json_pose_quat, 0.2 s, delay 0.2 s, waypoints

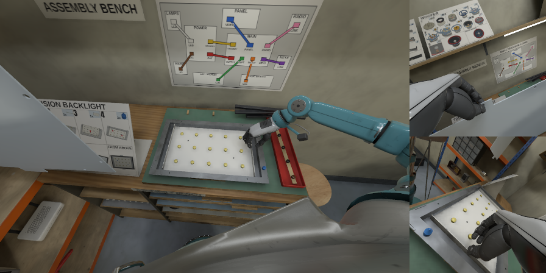R 393 -344 86, 0 0 -100, 39 92 0, 15, tips 15 32 125, 21 61 125, 4 61 125. L 432 338 561, -1 -42 -91, -93 34 -15, 0, tips 14 -42 124, 20 -53 125, 4 -54 124. Base. Head -20 52. Camera 115 -25 613, 58 -21 -79, -34 -94 0
{"right": {"position": [0.393, -0.344, 0.086], "rotation": [0.002, -0.196, -0.981, -0.001], "gripper": 0.015, "thumb": [0.015, 0.032, 0.125], "index": [0.021, 0.061, 0.125], "middle": [0.004, 0.061, 0.125]}, "left": {"position": [0.432, 0.338, 0.561], "rotation": [0.127, 0.549, -0.807, 0.177], "gripper": 0.000, "thumb": [0.014, -0.042, 0.124], "index": [0.020, -0.053, 0.125], "middle": [0.004, -0.054, 0.124]}, "base": [0.000, 0.000, 0.000], "head": [-0.348, 0.906]}

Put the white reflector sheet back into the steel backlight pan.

{"right": {"rotation": [0.000, -0.198, -0.980, -0.002], "gripper": 0.018, "thumb": [0.015, 0.026, 0.126], "index": [0.021, 0.069, 0.127], "middle": [0.004, 0.057, 0.122]}, "left": {"position": [0.432, 0.338, 0.562], "thumb": [0.017, -0.066, 0.113], "index": [0.019, -0.033, 0.115], "middle": [0.004, -0.044, 0.120]}, "head": [-0.346, 0.906]}
